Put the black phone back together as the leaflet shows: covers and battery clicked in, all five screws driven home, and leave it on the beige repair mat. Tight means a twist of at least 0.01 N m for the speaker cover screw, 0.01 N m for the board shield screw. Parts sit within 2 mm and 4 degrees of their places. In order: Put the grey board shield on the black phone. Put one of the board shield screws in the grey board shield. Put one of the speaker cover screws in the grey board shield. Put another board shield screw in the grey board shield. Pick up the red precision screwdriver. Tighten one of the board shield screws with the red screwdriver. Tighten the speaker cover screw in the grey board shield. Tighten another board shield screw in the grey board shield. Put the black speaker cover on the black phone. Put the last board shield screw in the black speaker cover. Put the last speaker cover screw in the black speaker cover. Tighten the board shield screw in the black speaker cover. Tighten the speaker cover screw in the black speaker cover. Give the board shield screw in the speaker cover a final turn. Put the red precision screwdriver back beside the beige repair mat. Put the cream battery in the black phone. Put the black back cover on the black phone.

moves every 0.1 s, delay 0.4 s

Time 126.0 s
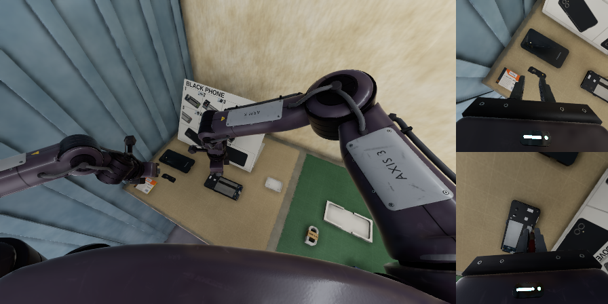C554 R488657336500600500489501599011e545548308 L427641329500589545600500500030e369555254 E505554

hold
R501500499
hold
hold
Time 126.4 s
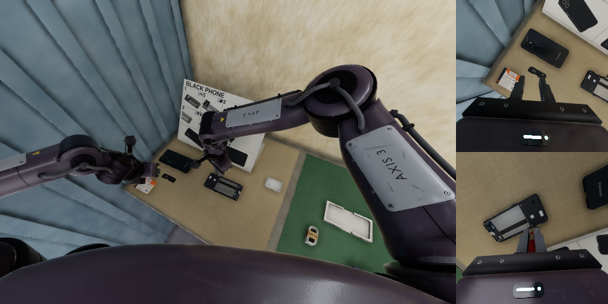C554 R488657336500600500429500571011e544545307 L426642329500589545600500500030e369555254 E505554

hold
R501502498
R501505498500503500500
R500504499501522500500e505520502
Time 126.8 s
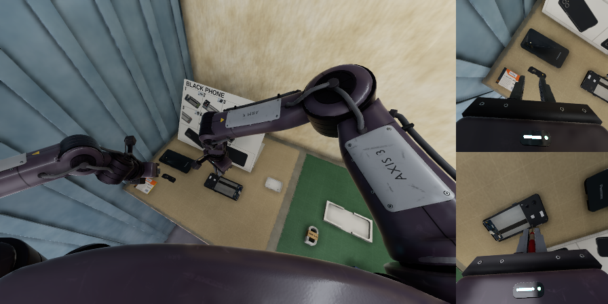C554 R488657336500600500429500570011e544545307 L427642329500589545600500500030e369555254 E505554

R500504499500543500500
R501504499500553501500
R502504499500554501500
R502504499500554500500e504517500
R501504499500554500500e503517499
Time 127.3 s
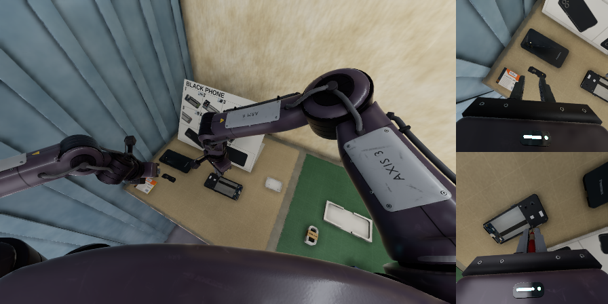C554 R488658336500600500434500575011e545549308 L427642329500589545600500500030e369555254 E505554

R501504499500555500500e502516499
R502504499500555500500
R502504499500554500500
R502504499500554500500e500507499
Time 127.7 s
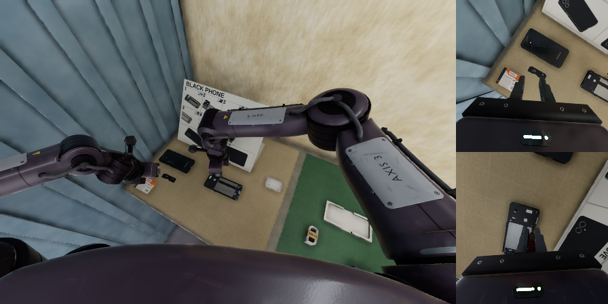C554 R487658336500600500516500599011e548556309 L426641329500589545600500500030e369556254 E505554

R502504499500554500500e497499500
R501504499500554500500e499502499
R501504499500555500500e499503499
R501504499500555500500e499504499
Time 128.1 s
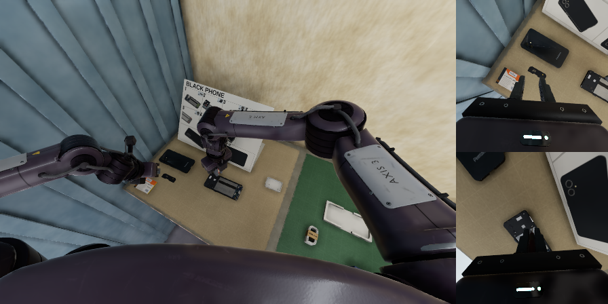C554 R488658337500600500584500555011e550562308 L426642329500589545600500500030e369556254 E505554

R501504499500554500500e499504499
R501504499500554500500e499501499
R501504499500554500500e499502499
R501504499500554500500e500504499
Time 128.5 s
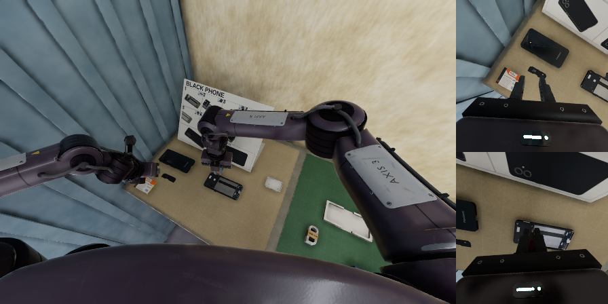C554 R488658337500600500597500475011e550562308 L426641329500589545600500500030e369556254 E505554

R501504499500554500500e500509499
R501504499500554500500e502514498
R501504499501554500500e502511498
R501504499500555500500e501508498
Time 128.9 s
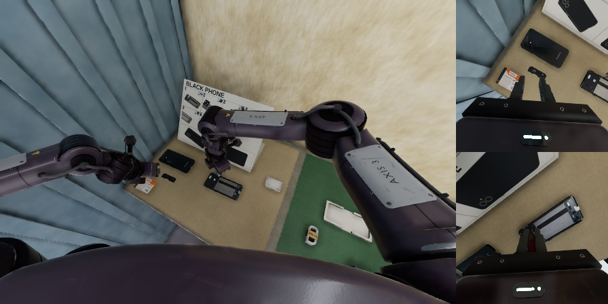C554 R488658337500600499547499412011e550562308 L426641329500589545600500500030e369556254 E505554

R502504499500555501500e500502500
R502504499500554500500e500503499
R501504499500554500500e499503499
R501504499500551500500e499506499
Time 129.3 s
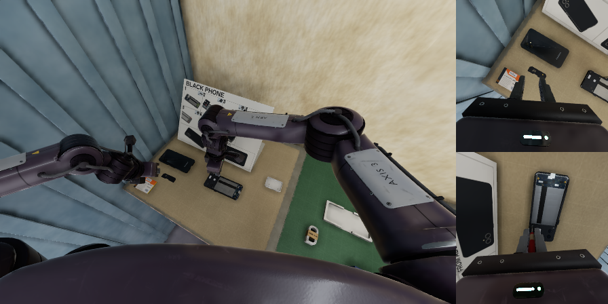C554 R488658337500600500468500405011e551565308 L426641329500589545600500500030e369555254 E505554

R501504499500532500500
hold
hold
hold
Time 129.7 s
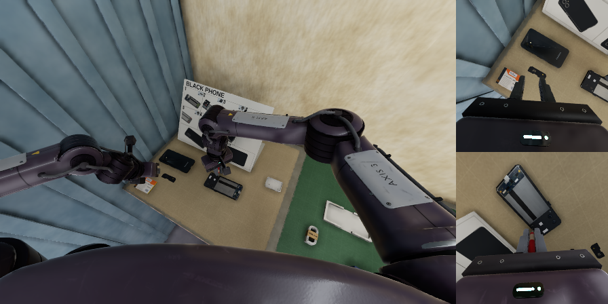C554 R488658337500600500408500460011e551565308 L426641329500589545600500500030e369556254 E505554

R502500499
R502497499501497501500
R501496499501478500500
R501497498500457500500e493483502
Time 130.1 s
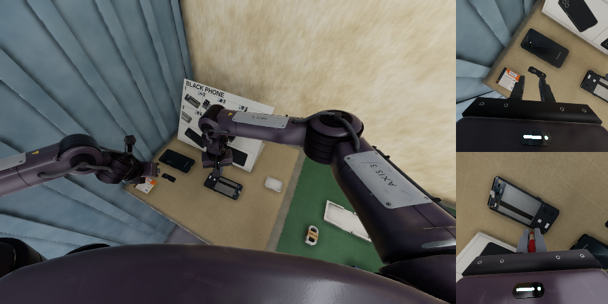C554 R488658337500600499401500487011e551566308 L426641329500589545600500500030e369555254 E505554

R501499498500448500500e491474502
R501499499500447500500
R501499499500447500500
R501499499500446501500
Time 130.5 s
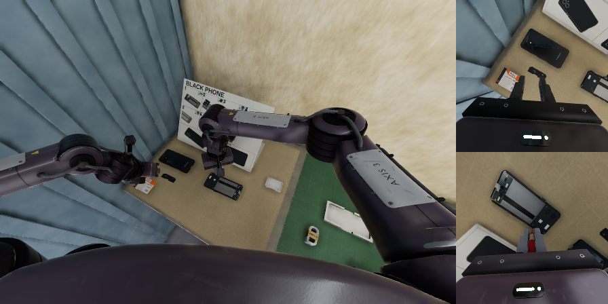C554 R488657336500600500407500463011e552565307 L426641329500589545600500500030e369555253 E505554

R501499499500446500500
R501499499500447500500
R500499499500447500500
R500499499501446501500
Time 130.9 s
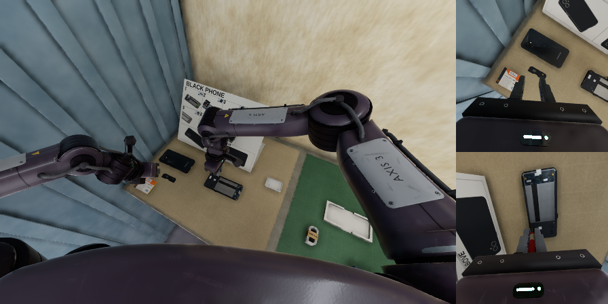C554 R488657336500600500464500407011e549556308 L427642329500589545600500500030e370555254 E505554

R501499499501446501500e496493499
R501499498500447500500e495498499
R501499498500447500500e498502500
R501499499500447501500e499503500
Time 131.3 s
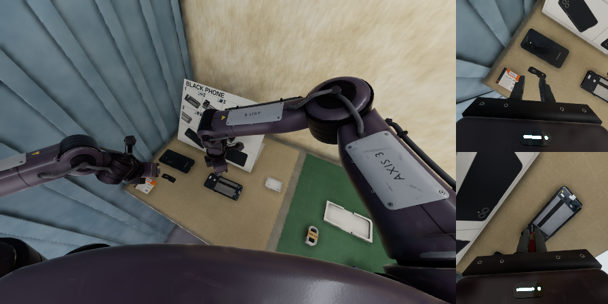C554 R488657336500600499544499410011e546550308 L426641329500589545600500500030e369555254 E505554

R501500499500447500500e497501500
R501500499501446500500e495501499
R500499499500446500500e497500500
R501499498500447501500e500503500
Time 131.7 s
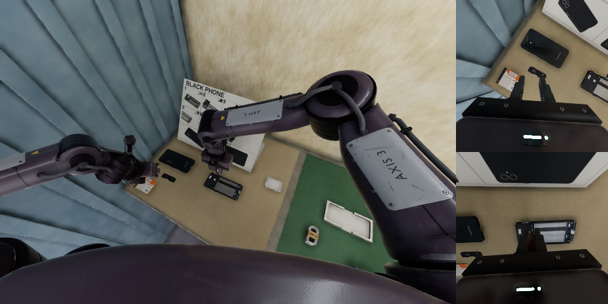C554 R488657336500600499596500472011e545548308 L427641329500589545600500500030e369556254 E505554

R501499498500447501500e500503500
R501500499500446500500e497501500
R501499499500446500500e497500500
R501499498500447500500e498500500
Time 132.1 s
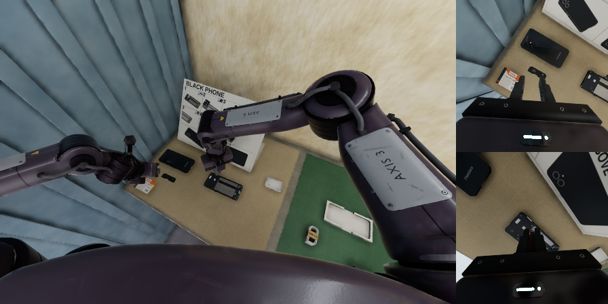C554 R488657336500600500586500551011e545548308 L427641329500589545600500500030e369556254 E505554

R501499498500447500500e499499500
R501499499500446501500e500499500
R502499499500446501500e500503500
R502499499500451500500
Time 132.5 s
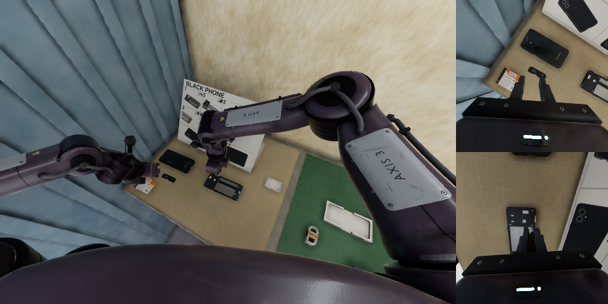C554 R488657336500600499520500598011e545548308 L427642329500589545600500500030e369555254 E505554

R501500499500470500500
R501500499500490500500
R501500499
hold
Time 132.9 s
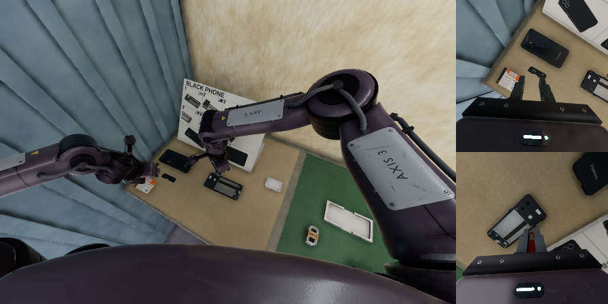C554 R488657336500600500442500582011e546547308 L426641329500589545600500500030e369556254 E505554

hold
R501503499
R501506499501503500500
R501504499501522500500
R501504499500544500500
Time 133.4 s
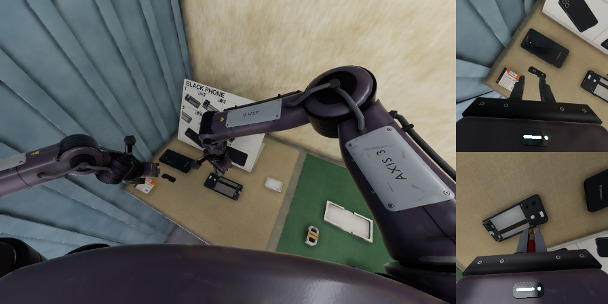C554 R488657336500600499429500570011e544546307 L427641329500589545600500500030e369555254 E505554

R501504499499553500500
R501504499500554501500
R501504499500554501500
R501504499500554500500
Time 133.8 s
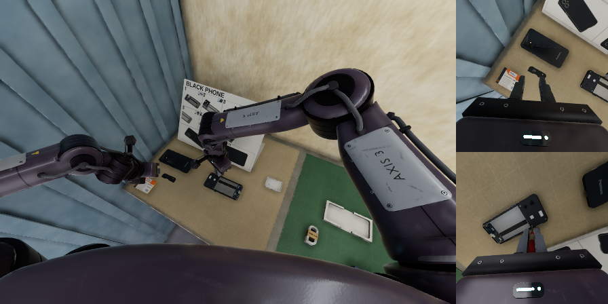C554 R488658337500600501440500580011e544548308 L426641329500589545600500500030e369556254 E505554

R501504499500555500500
R501504499500554500500
R501504499500554500500e500513499
R501504499500555500500e499505499
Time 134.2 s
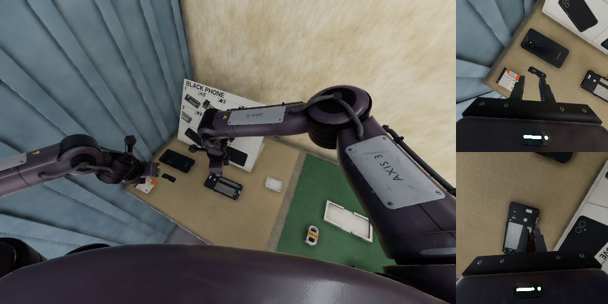C554 R488658337500600500516500599011e548555309 L426641329500589545600500500030e369556254 E505554

R501504499500555500500e499504499
R501504499501554500500e498503500
R501504499501554500500e498504500
R501504499500554500500e497504500
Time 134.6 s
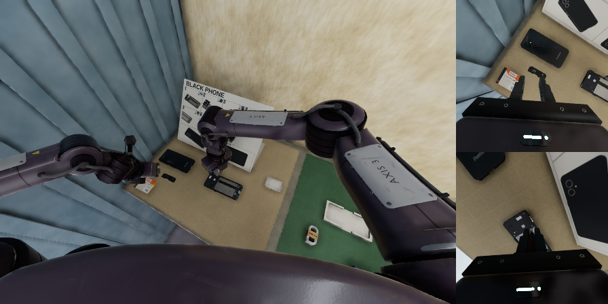C554 R488658337500600499584500555011e550562308 L426641329500589545600500500030e369556254 E505554

R501504499500554500500e496501500
R501504499500554500500e497503500
R501504499500555500500e500504499
R501504499500555500500e497502500
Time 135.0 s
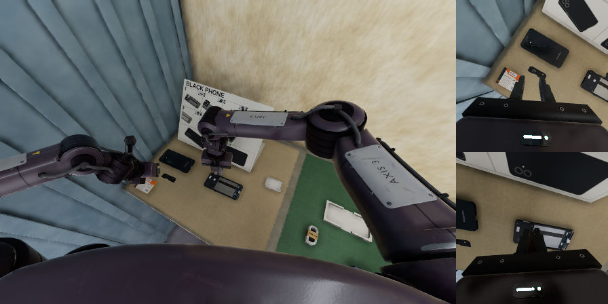C554 R488658337500600500597500476011e550562308 L426642329500589545600500500030e369556254 E505554

R501504499500554500500e499505499
R501504499501554500500e500512499
R501504499501555500500e502514498
R501504499500555500500e501508498
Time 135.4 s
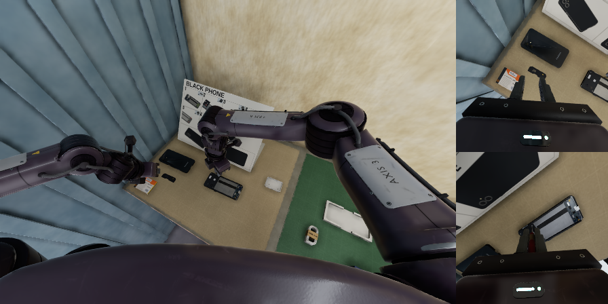C554 R488658337500600499547499412011e550562308 L426641329500589545600500500030e369556254 E505554

R501504499500554501500e499502500
R501504499500554500500e499504499
R501504499500554500500e499512498
R502504499500551500500e502514497
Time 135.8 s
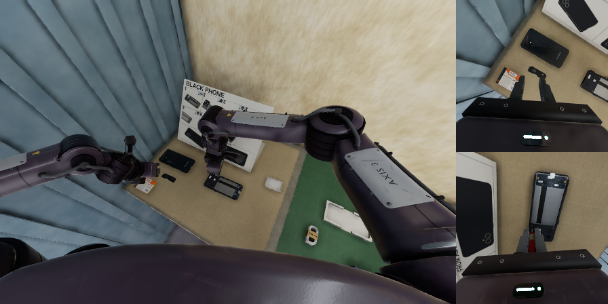C554 R488658337500600500467500405011e551565308 L426641329500589545600500500030e369556254 E505554

R502504499500532501500e502510498
Re500505499
R501504499500502500500
hold
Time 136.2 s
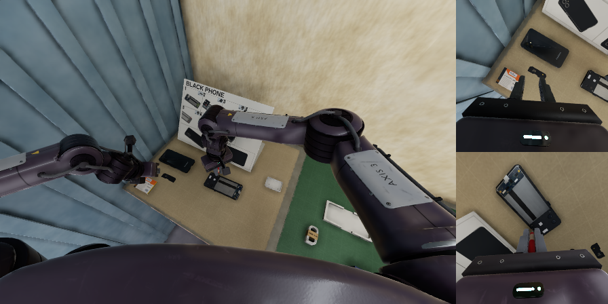C554 R488658337500600500409500460011e551566308 L426641329500589545600500500030e369555254 E505554

hold
R501500499
R501497499501496500500e497491502
R501497499500477500500e497483502
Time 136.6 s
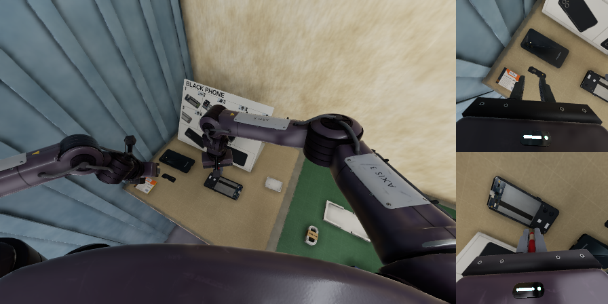C554 R488658337500600500401500487011e552568307 L426641329500589545600500500030e369556254 E505554

R501497498500457500500e492475503
R501498498500449500500
R501498499500447501500e493481501
R501499499500446501500
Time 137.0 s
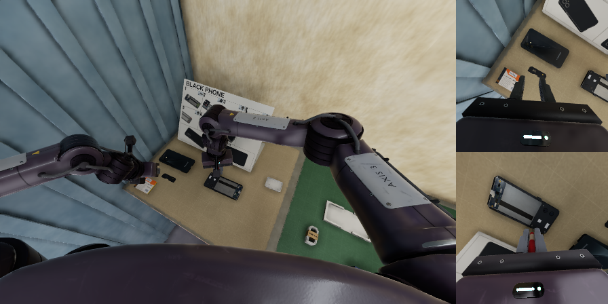C554 R488658336500600500401500484011e552567307 L426641329500589545600500500030e369555254 E505554

R501499499500447500500
R501500499500447500500
R500499499501446501500
R500499498501447501500
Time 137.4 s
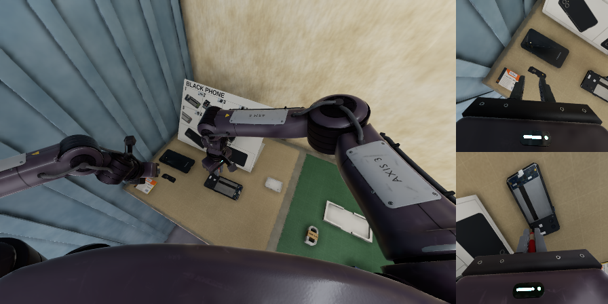C554 R488657336500600500437499422011e550557308 L426642329500589545600500500030e369555254 E505554

R501499499500447500500e493493499
R501499499500447500500
R501499498500447500500e497499500
R501499499501446500500e498502500
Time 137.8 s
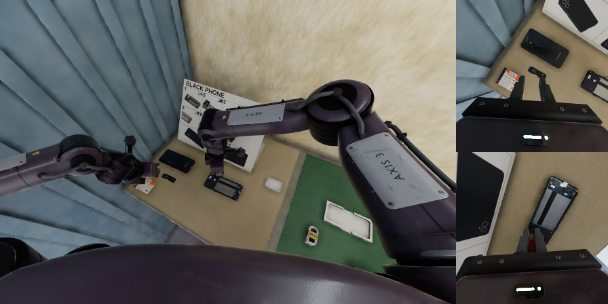C554 R488657336500600500515500401011e547551308 L427642329500589545600500500030e369555254 E505554

R502500499500446500500e498503500
R501499498500447500500e499503500
R500499499500447501500e499502500
R501499499500446501500e499500500
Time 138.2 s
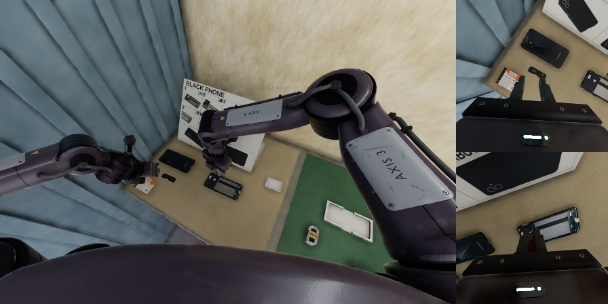C554 R488657336500600499583500444011e545548308 L427641329500589545600500500030e369555254 E505554

R501499499500447500500e497500500
R501499499501447500500e498502500
R501500498500446500500e498503500
R501500498500446500500e498500500
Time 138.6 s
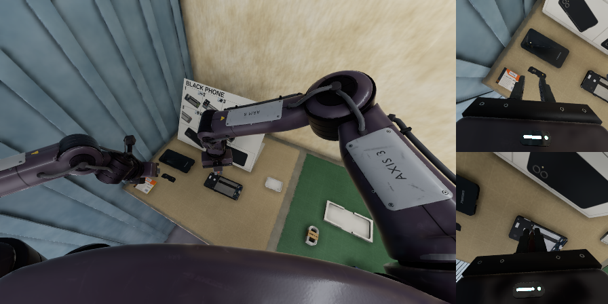C554 R488657336500600499597500523011e545548308 L426641329500589545600500500030e369555254 E505554

R501499499500447501500e499500500
R501499499500447501500e499500500
R502500499500446500500e498500500
R501499499500446500500e495500499
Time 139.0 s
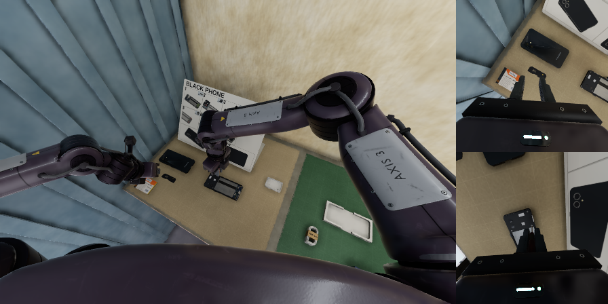C554 R488657336500600500558500582011e545548308 L427642329500589545600500500030e369556254 E505554

R501499499500450500500
R501499499500470500500
R501499499500490500500
hold
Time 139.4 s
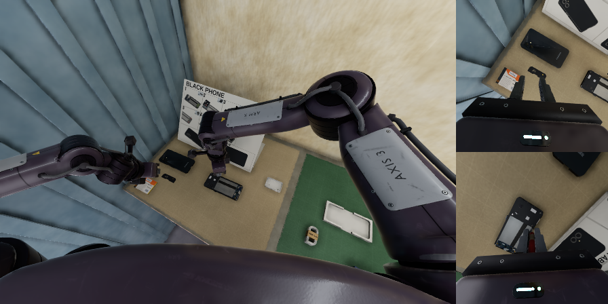C554 R488658336500600500469500595011e545548308 L427642329500589545600500500030e369555254 E505554

R501500498
hold
hold
hold
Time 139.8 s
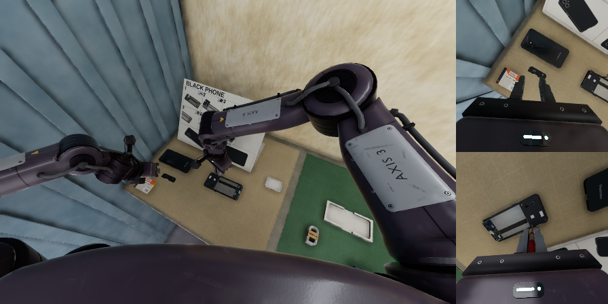C554 R488657336500600500429500570011e544545307 L426641329500589545600500500030e369555254 E505554

R501500499
R501501498
R500503498
R500504499501504500500
R500504499501523500500
R501504499500543501500
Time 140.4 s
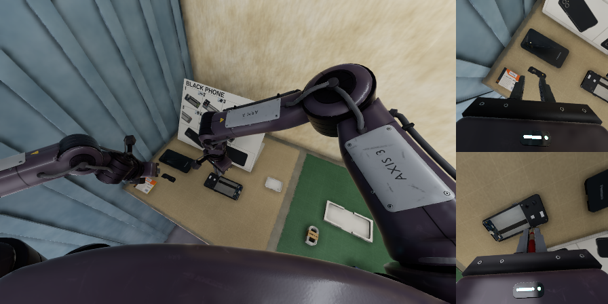C554 R488657336500600499429501570011e543545307 L427641329500589545600500500030e369555254 E505554

R501504500500552501500
R501504500500554501500
R501504499500554500500
R501504499500554500500
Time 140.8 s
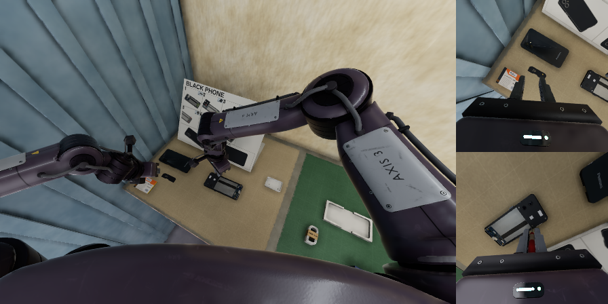C554 R488658336501600500448500585011e543547308 L426641329500589545600500500030e369555254 E505554

R501504499500555500500
R502504499500554500500
R502504499500554500500e504514498
R502504499500555500500e500509499
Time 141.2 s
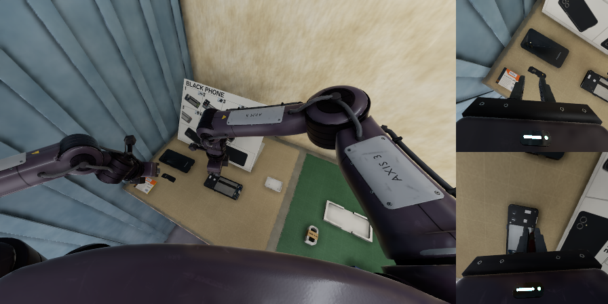C554 R487658336500600500516500599011e547554309 L426641329500589545600500500030e369556254 E505554

R502504499500554500500e499504499
R502504498500554500500e500504499
R502504498500554500500e498504500
R502504498500554500500e498502500
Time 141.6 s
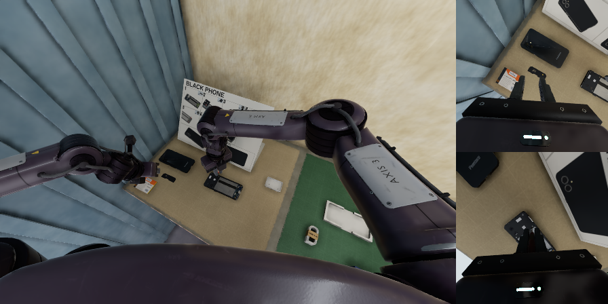C554 R487658337500600500589500546011e550561308 L426641329500589545600500500030e369556254 E505554

R502504498499554500500e497503500
R502504498499555500500e496504500
R502504498500555500500e497502500
R501504498500554500500e499506499
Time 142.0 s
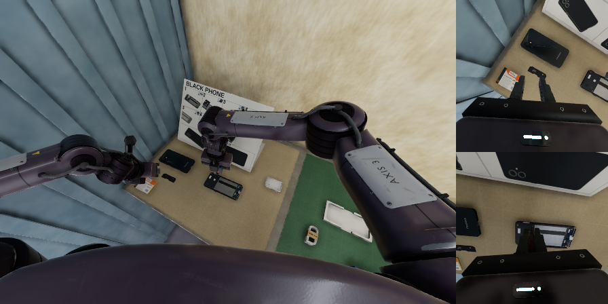C554 R487658337500600500594500466011e550562308 L426641329500589545600500500030e369555254 E505554

R501504498499554500500e500513498
R501504498499554500500e499515498
R501504498500554500500e501508498
R501504498500554501500e499504500
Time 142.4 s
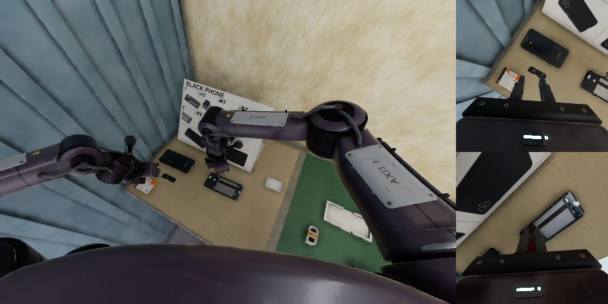C554 R488658337500600500538500407011e550562308 L426641329500589545600500500030e369555254 E505554

R501504498500554501500e501504499
R501504498500555501500e499502500
R501504498499555500500e498505499
R501504498499550500500e499511498
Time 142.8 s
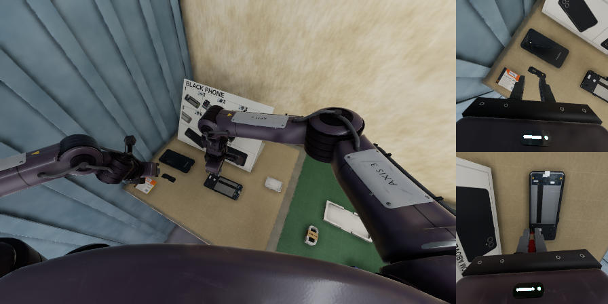C554 R488658337500600500458500409011e551565308 L426641329500589545600500500030e369555254 E505554

R501504498500531501500e500509499
R501504499500511501500e500505499
hold
hold
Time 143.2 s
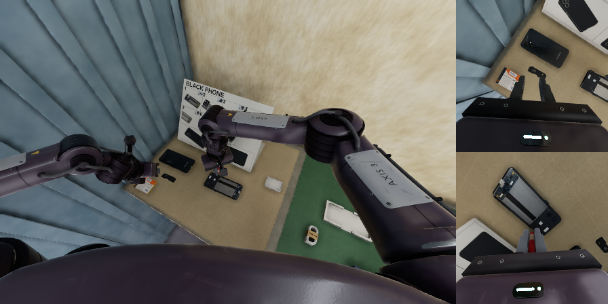C554 R488658337501600500405500469011e551565308 L426641329500589545600500500030e369555254 E505554

R501500499
R501497499500497500500
R501497499500477500500e498487501
R501497498501457500500e493471503
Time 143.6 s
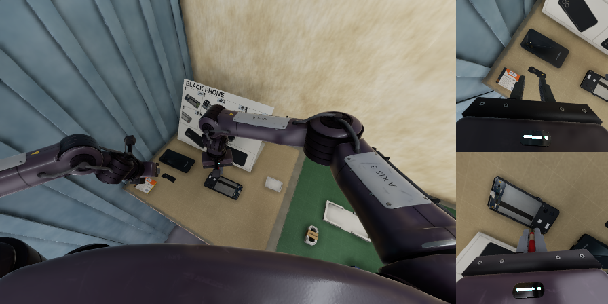C554 R488658337500600500401500487011e551567308 L426641329500589545600500500030e369555254 E505554

R501498498501448501500e491470503
R502499499500447500500
R501499499500447500500
R501499499500446500500
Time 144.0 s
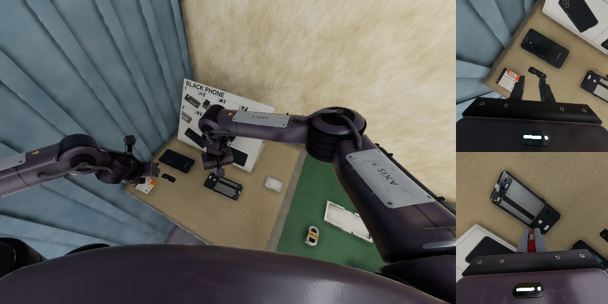C554 R488657336500600499404500472011e552565307 L426641329500589545600500500030e369555253 E505554

R501499499500447500500
R501499499500447500500
R501499499500447500500
R501499499500447501500e495493499
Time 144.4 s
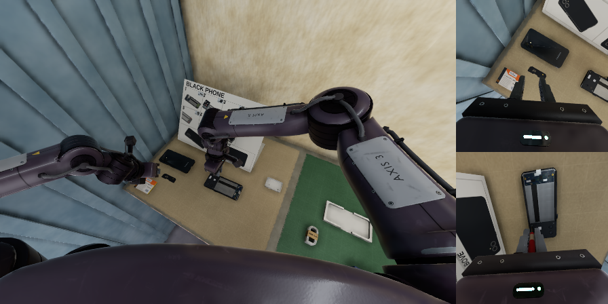C554 R488658336500600500464500407011e549555308 L427642329500589545600500500030e369555254 E505554

R501499499500446501500e499500500
R501499499501446500500e498502500
R500499499501447500500e497500500
R500500498500447500500e497500500
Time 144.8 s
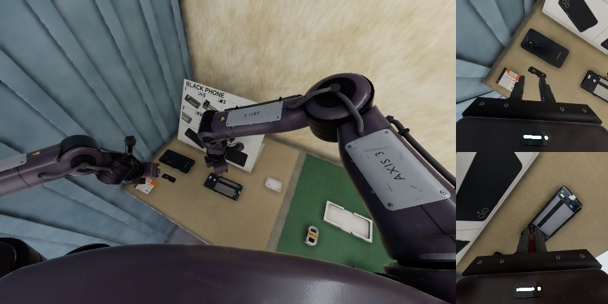C554 R488657336500600499544499410011e545549308 L427642329500589545600500500030e369555254 E505554

R501500499500447500500e498502500
R501499499500446500500e498503500
R501499499500446501500e500503500
R501499499500447501500e499499500
